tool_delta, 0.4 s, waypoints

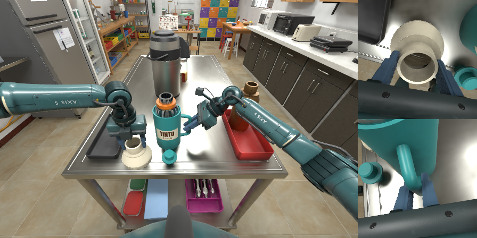R 32 400 427, -71 70 4, 5 0 100, 15. L -162 409 339, 0 100 1, 99 0 11, 60. Base. Head 0 40. Camera 1384, 0 65 76, 100 0 0

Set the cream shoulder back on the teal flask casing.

R500500500500500500492 L500500500500500500487 B500500500 E500499
